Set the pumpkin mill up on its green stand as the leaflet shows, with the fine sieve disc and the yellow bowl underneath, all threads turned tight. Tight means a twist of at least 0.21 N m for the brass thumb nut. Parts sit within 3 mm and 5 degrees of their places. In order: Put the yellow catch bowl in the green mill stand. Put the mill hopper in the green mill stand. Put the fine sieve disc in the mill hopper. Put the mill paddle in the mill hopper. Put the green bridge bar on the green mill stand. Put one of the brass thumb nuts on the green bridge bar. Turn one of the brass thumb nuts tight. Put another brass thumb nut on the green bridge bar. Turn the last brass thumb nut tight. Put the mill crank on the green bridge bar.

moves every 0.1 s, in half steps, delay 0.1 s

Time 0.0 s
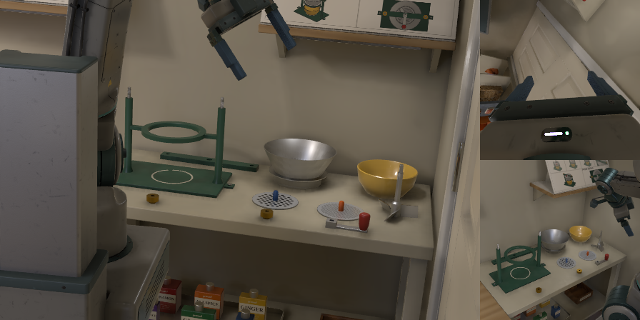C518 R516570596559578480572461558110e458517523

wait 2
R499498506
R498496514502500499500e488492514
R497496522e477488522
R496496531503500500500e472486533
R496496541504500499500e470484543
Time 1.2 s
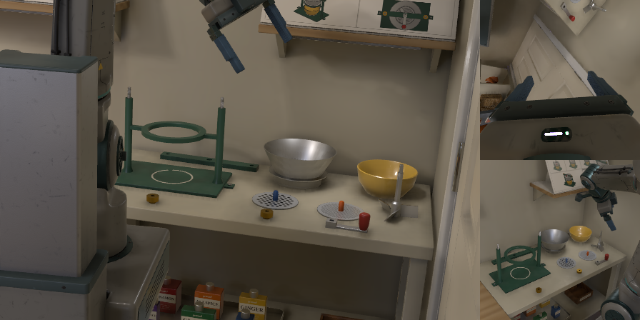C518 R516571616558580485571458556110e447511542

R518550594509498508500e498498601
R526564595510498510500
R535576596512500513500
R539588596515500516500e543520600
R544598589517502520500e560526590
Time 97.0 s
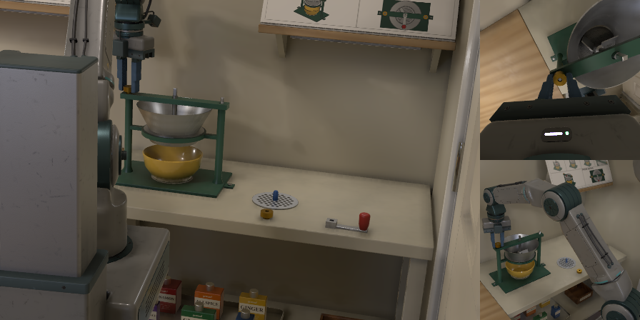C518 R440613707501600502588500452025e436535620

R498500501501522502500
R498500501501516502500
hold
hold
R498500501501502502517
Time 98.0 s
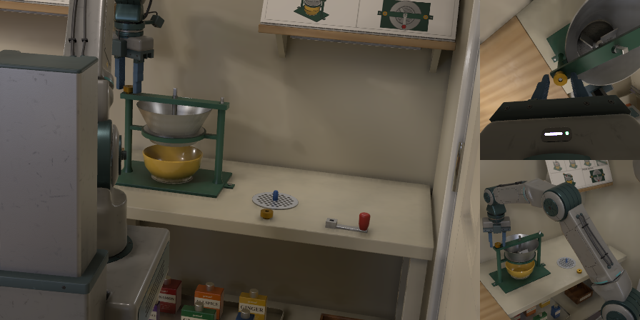C518 R440613707500600503582501443042e436534620

R511466492503500498500
R526472478509500498500
R545482464516498498500
R567492450522498496500
R579498439525498494508
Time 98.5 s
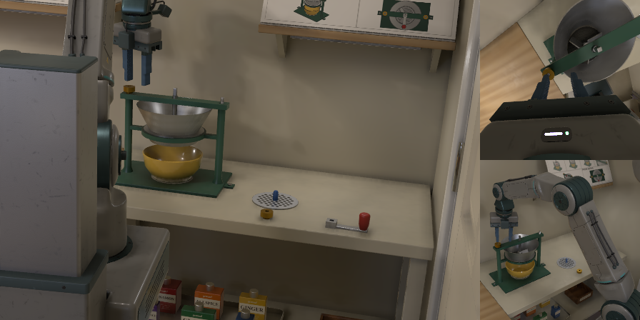C518 R447607701502599512582505443042e438528612

R582502436525498494500
R585508436522500493500
R587516440517500492500
R587524442510500493500
R585532444504502495500
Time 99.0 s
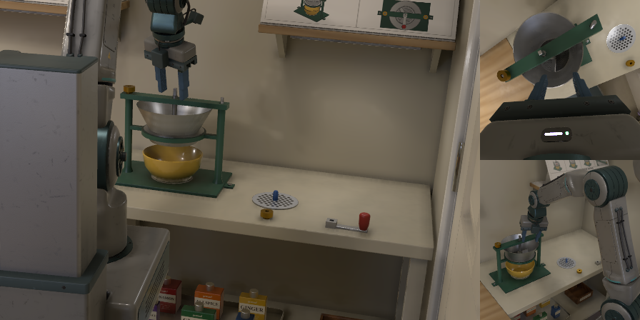C518 R470609684508595531583511446050e444516590

R585542446498502497500
R582550449493502498500
R580558453490500500500
R577562452487500502500
R574566452485500504500
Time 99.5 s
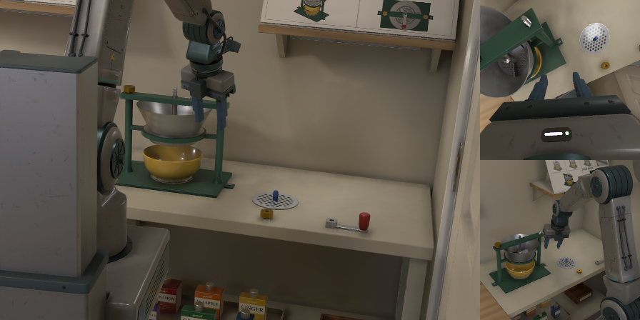C518 R492623670510596527583507445050e451516590

R571568454482498503500
R569570456481498504500
R569572456480498507500e547536552
R568570457482498509500
R563566458482498506500
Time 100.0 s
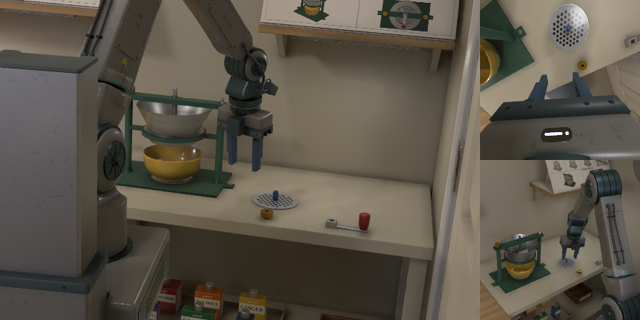C518 R512642658504599510584502446050e463524602

R554556465485498504500
R538540474490498503500
R522522486494500502500
R508508494
hold
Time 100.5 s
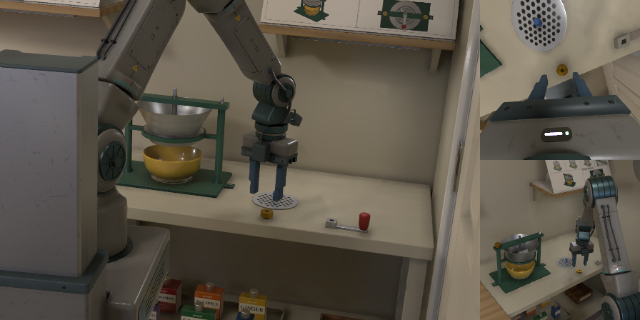C518 R523653651500600500584500446050e474533610

hold
R500500500
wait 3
R503512498500500500492
R505526494
R504538495
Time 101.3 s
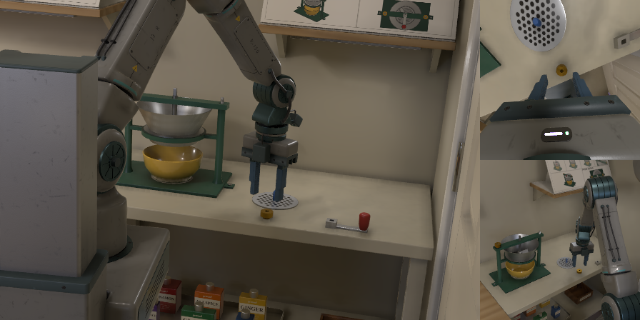C518 R523654650500600500584500446048e475533610

R503540498
R502536499
R500524500500498500500
R500512500
R500504500500500500500
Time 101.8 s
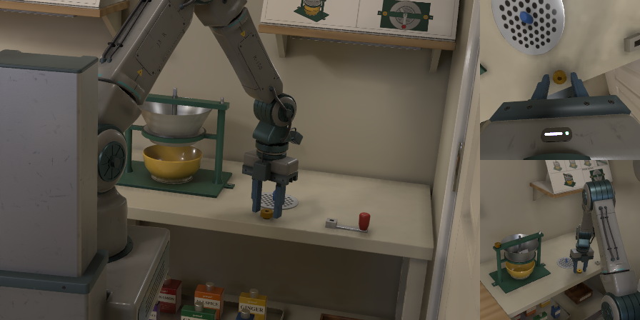C518 R523663650500600500585500447042e478538614

hold
R500500500500500500460
R500498500500500500460
R500498500500500500463
hold
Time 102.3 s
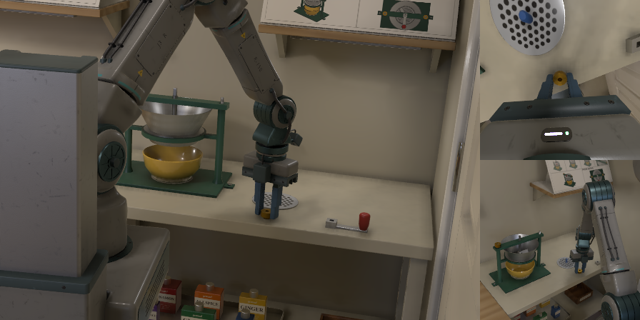C518 R524664650500600500585500447027e479538614

R500496500
R500478500
R500458500
R500452500
R500460500
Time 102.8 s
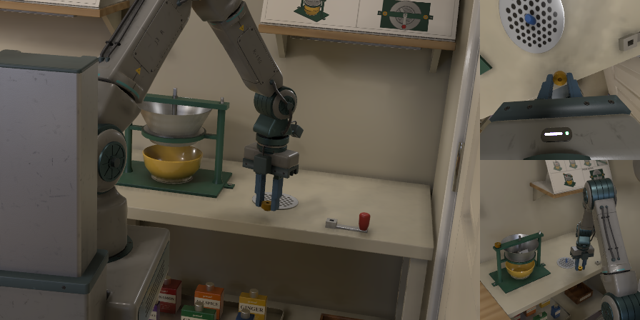C518 R523658650500600500585500447027e477536612

R500478500
hold
hold
hold
R491482514506486495500
R480464530513472490500
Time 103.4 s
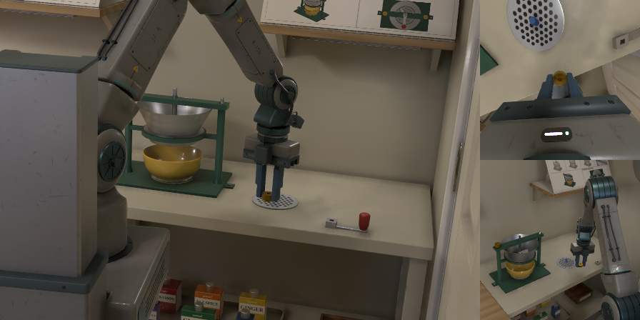C518 R524654650500600500585500447027e475533610

R471444544518458484500
R464432555520446480500
R458424561519440478500
R457420562516440478500
R458420561510442477500
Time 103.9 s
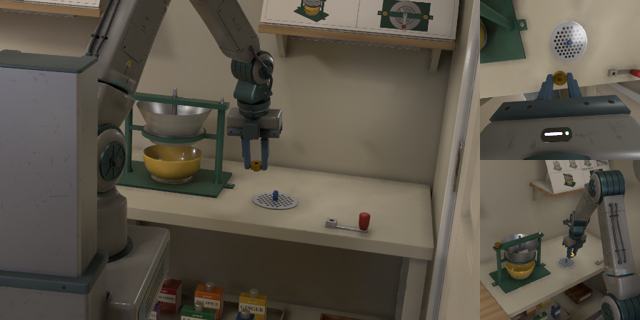C518 R515639662511598518598491485027e467524600

R457422560503444480500
R453424558495444486500
R453424558489444488500
R452432563481444494500
R452442569474444499500
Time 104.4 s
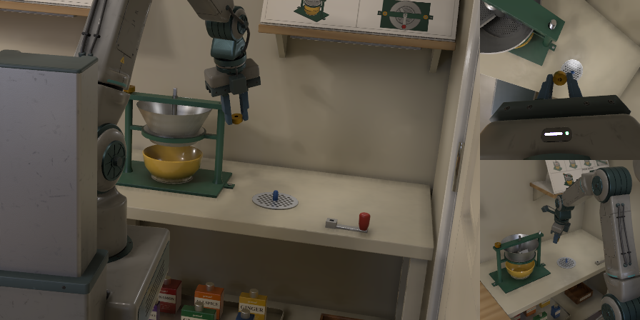C518 R503617678515596526589476538027e460519594

R457462572469446506500
R463480570470450510500
R472492556476462511500
R482496539482476509500
R489498518491488504500
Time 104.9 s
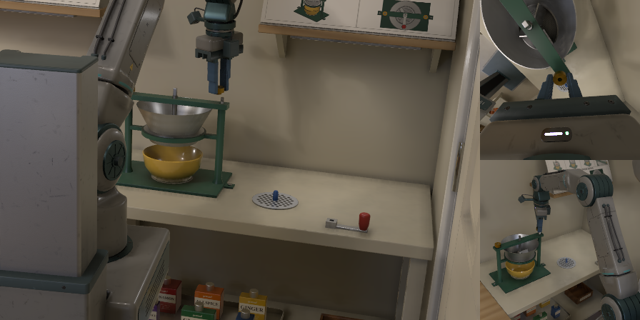C518 R492608696502600504562495578027e464530611

hold
hold
R502498499500500500500
hold
hold
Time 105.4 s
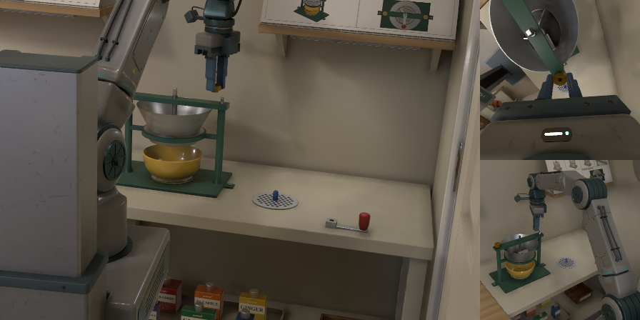C518 R491607698500600500558500582027e465534615

hold
R512504493
R524506489
R524510489
R514512492
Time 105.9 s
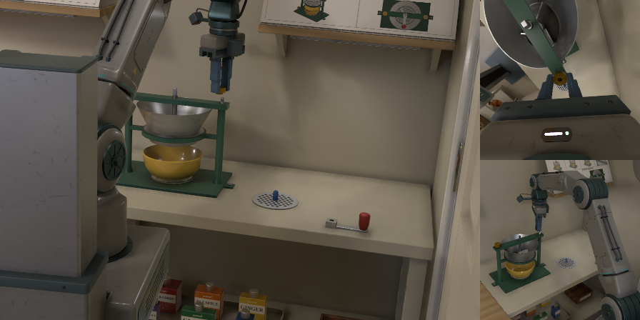C518 R494608697500600500558500582027e467534615

R506514495
R503516498
R500518500
R500514500
R501508502
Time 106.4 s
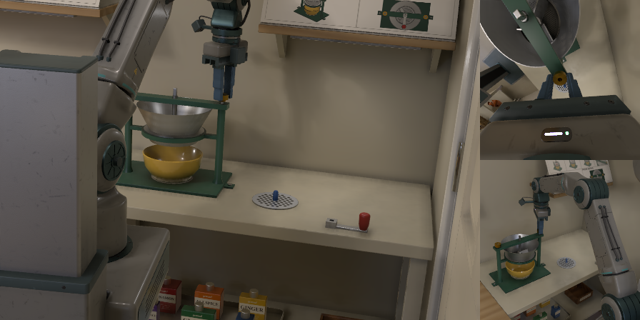C518 R496612696500600500558500582027e468534615

hold
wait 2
R501506502500508500500
R501506502500548500500
R501506502500592500500
R501506502499612498500
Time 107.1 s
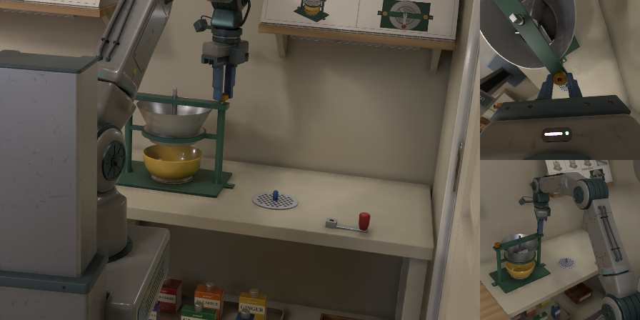C518 R496612696500600500569500572027e467534615

R501506502499618498500
R502506503500618500500
R504506502502618499500
R504506502500618497500
R504506502499618498500
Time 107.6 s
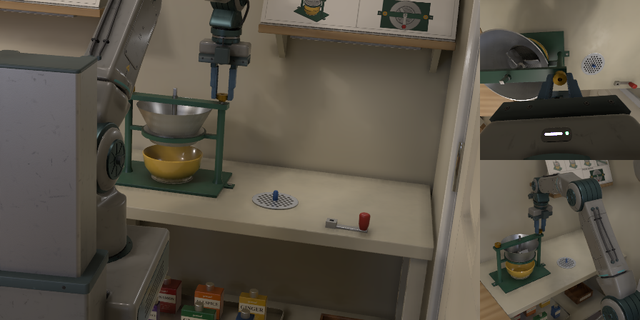C518 R495612696500600500597500474027e461534617

R504506502499618498500
R506506501499618498500
R506506501499618498500
R507506500499618498500
R507506500499618498500
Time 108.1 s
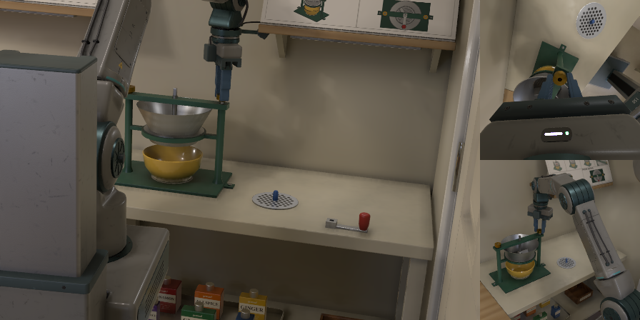C518 R495612696500600500522500402027e454535620

R507506500499620498500
R507506500499620498500e469514518
R507506500499618498500
R508506497499618498500
R508506497499618498500
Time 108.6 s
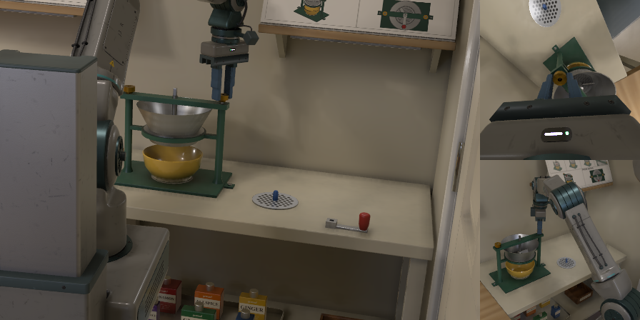C518 R495612696499600501423500436027e447538624

R508506497499618498500
R508504497497610500500
R505504496497570500500
R505504496499526498511
hold
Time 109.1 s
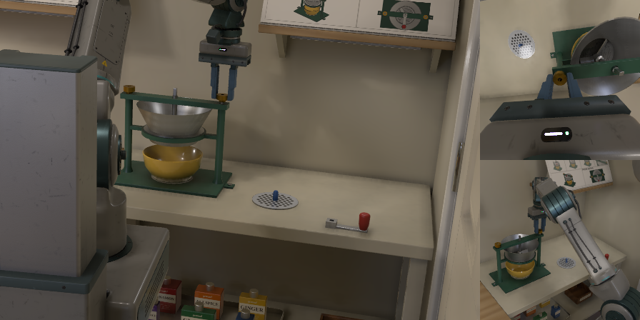C518 R495612697500600500403500525027e442541627

hold
hold
R498500501500492500500
R498500501500450500500
R498500501500406500500
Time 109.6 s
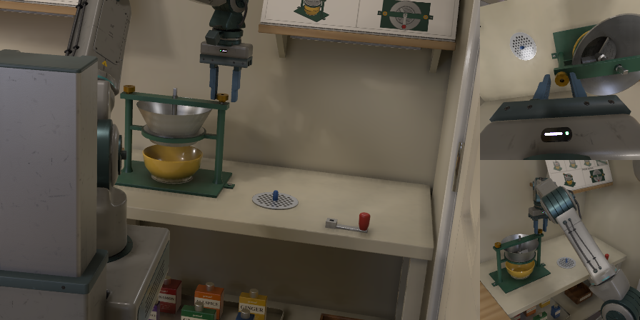C518 R496613696500600500403500525038e442541627

R499500498500386500500
R502498499500382500500
R502498499498380501500
R502498499498380501500
R500500500500380500500
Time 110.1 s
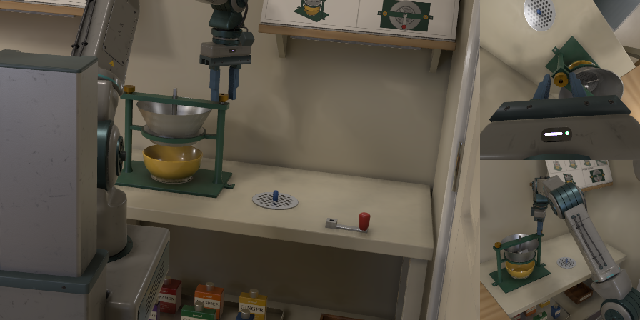C518 R496613696500600500428500431038e448538624

R500500500500382500500
R500500500500382500500
R500500500500380500500
R500498500498380501500
R500498500498382501500
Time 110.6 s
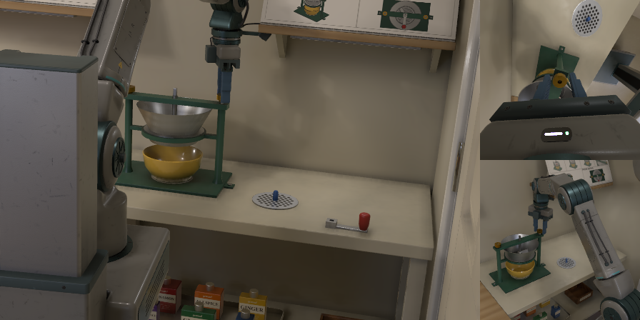C518 R496613696501600500531500405038e455535620

R500500500501382502500
R500500500501388502462
R500498500500430500500
R500500500
hold
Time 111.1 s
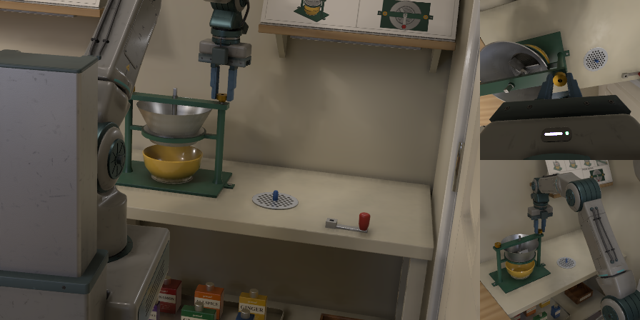C518 R495612696500600500596500472026e461534617

R504500499499508498500
R504500499499550498500
R504500499500596500500e473504510
R504500499500618497500
R504500499499622498500
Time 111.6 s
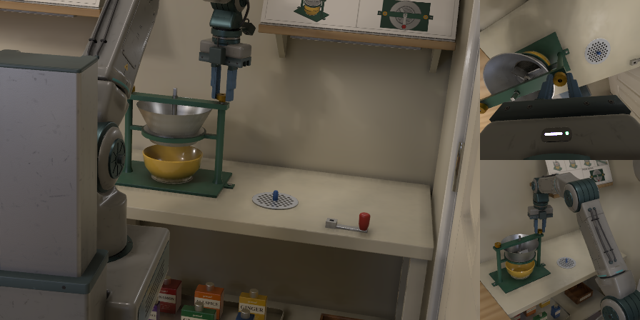C518 R495613696499600500581500442026e458535619

R504500499500622500500
R504500499499622498500
R504500499499622498500
R504500499500622497500
R504500499500622497500
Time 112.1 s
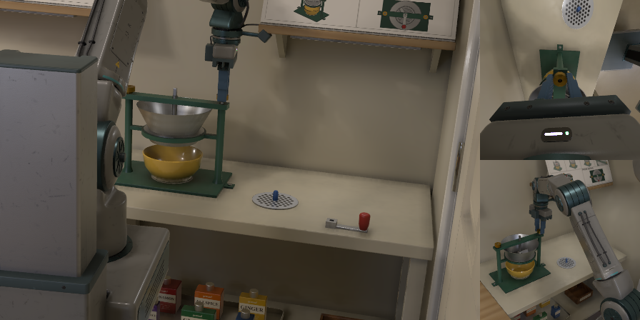C518 R495613696499600500483500402026e452536622

R504500499499622498500
R504500499499622498500
R506500501499622498500
R506500501500622497500
R506500501500614497500
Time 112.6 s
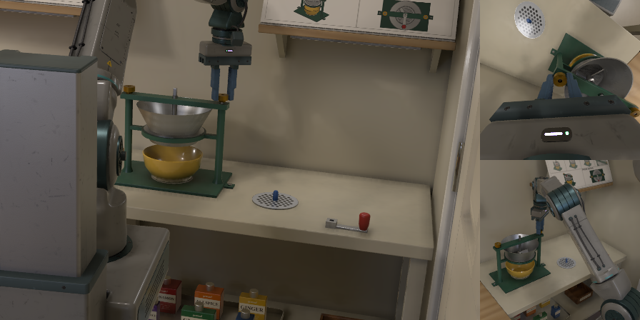C518 R495613696499600500404499473026e445539625

R506498501500572497500
R506498501500528497512
hold
hold
R500500500500500500500
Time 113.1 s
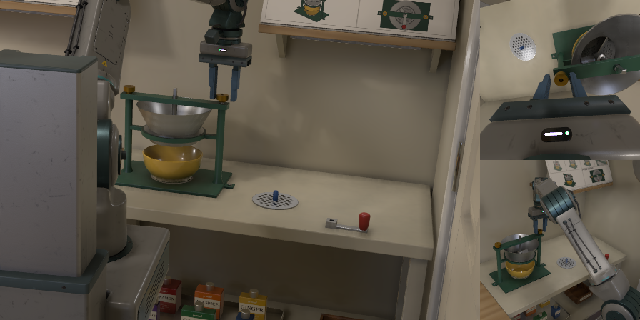C518 R496613696500600500404500527038e442541627

hold
hold
hold
R498500501
hold
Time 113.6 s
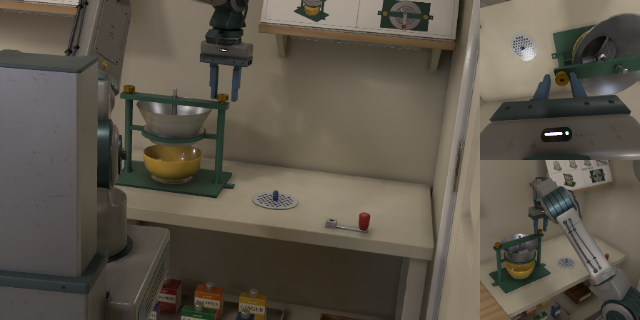C518 R496613696500600500404500527038e442541627

R500500500
hold
R500500500500474500497
R497500502500426500500
R497500502500392500500
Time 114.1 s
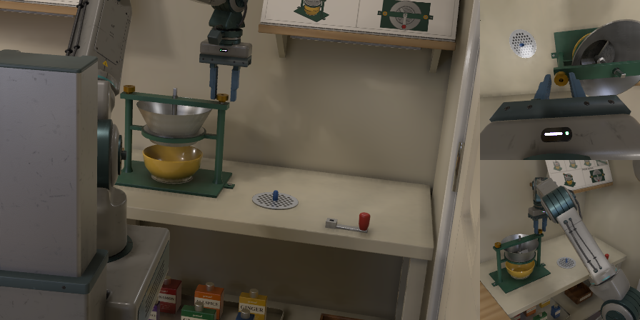C518 R495613696500600500401500512035e442541627

R498500501500382500500
R500500500500380500500
R500500500500380500500
R500498497498382501500
R502500499498382501500
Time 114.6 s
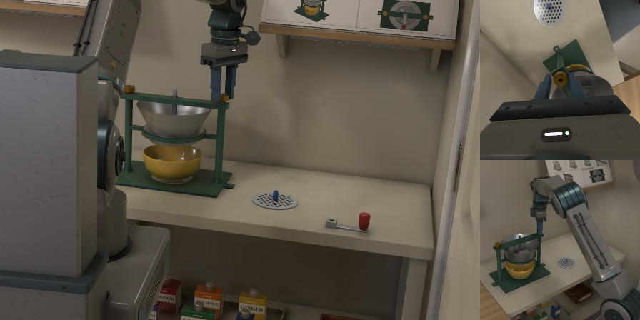C518 R495613696501600500445500417035e449537623

R500500500501380502500
R500500500501380502500
R499498498500382500500
R500500500500382500500
R500500500498380501500
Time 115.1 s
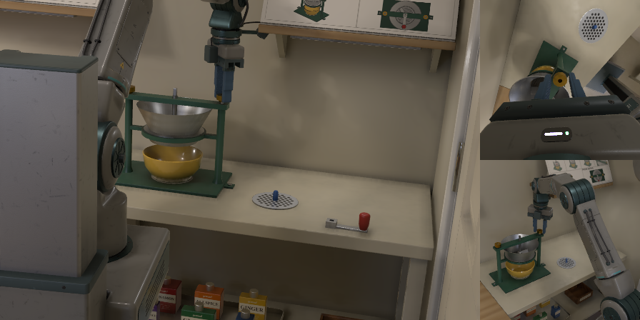C518 R495613696500600500551500414035e456535620

R502500499498380501500e518500494
R500500500500408500465
R500500500500456500500
hold
hold
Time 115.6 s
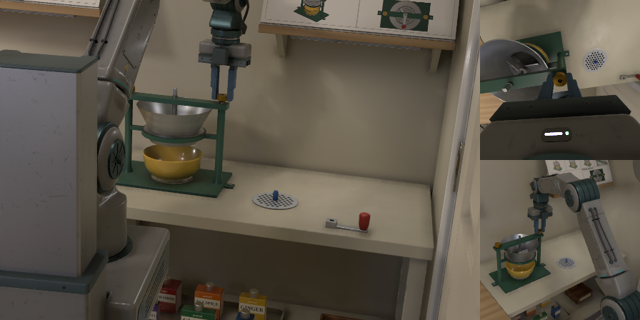C518 R495613696500600500596500473025e460535618

R502500499500528500500
R502500499500574500500
R500500500500608500500
R500500500500620500500
R500500500500620500500
